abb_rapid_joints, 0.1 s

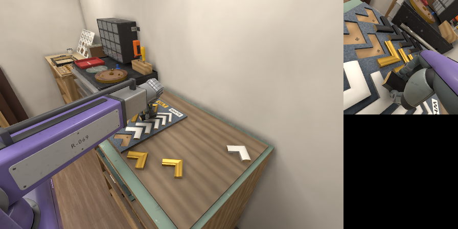R joints -24 85 101 34 -66 -66, 586 345 80, 1 0 -100, 16 99 0, 30, tips 15 25 122, 22 69 124, 3 70 125, -8 32 78, -19 33 70. Torso joints 693. Base. Camera 244 -320 590, 51 65 -57, 79 -61 1
MoveAbsJ [-23.5,84.9,100.7,33.5,-66.4,-66.3], vmax, fine, tool0;
g_MoveTo 29.5;
Set_thumb [14.7,25.0,122.0];
Set_index [21.5,69.5,123.6];
Set_middle [2.9,69.6,125.0];
Set_ring [-8.3,31.6,77.8];
Set_little [-18.5,32.8,70.4];
Set_torso [692.6];
Set_base [0.0,0.0,0.0];

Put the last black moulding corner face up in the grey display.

MoveAbsJ [-28.5,84.9,115.0,36.5,-72.6,-75.4], vmax, fine, tool0;
g_MoveTo 15.1;
Set_thumb [16.9,49.5,113.5];
Set_index [21.2,60.4,122.7];
Set_middle [3.9,60.2,122.7];
Set_ring [-8.3,31.5,77.6];
Set_little [-18.3,33.0,70.6];
Set_base [0.1,0.0,0.0];
